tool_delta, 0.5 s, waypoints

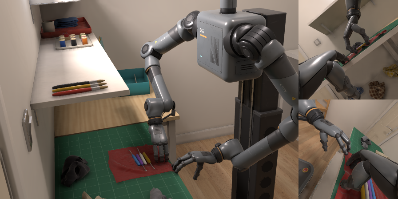R 14 785 1266, 1 100 0, 11 0 -99, 48, tips 17 15 124, 26 79 124, 6 79 124, -15 79 121. L 105 824 1191, -61 78 -11, 77 62 16, 96, tips 17 11 122, 29 -104 124, 6 -105 124, -18 -105 121. Base. Camera 1581, -2 38 93, 100 6 0

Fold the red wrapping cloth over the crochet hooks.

R501499501500500500490t500505500i500495500m500495500r500495500 L500500501499500500499t500500500i501495497m500502501r500500500 B500500500
